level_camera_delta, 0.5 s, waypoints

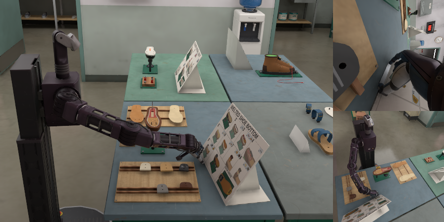R 183 966 1578, 57 82 10, -18 0 98, 41, tips 13 3 101, 12 78 103, 5 36 58, -8 34 51, -18 34 46. Base. Camera 970, 1 41 91, 100 -2 0

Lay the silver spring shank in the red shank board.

R501501500500500500518t500486502i500511501m500500504r500500503l500500502 B500500500
